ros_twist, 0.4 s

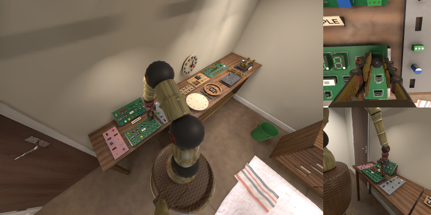R 509 -126 65, 0 0 -100, -1 -100 0, 23. Base. Camera 32 143 959, 45 -38 -81, -64 -77 0

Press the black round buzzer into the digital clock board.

twist: {linear: {x: 0.000, y: 0.001, z: -0.022}, angular: {x: 0.00, y: 0.00, z: 0.00}}
gripper: {position: 0.014}
cmd_vel: {linear: {x: 0.000, y: 0.000}, angular: {z: 0.000}}
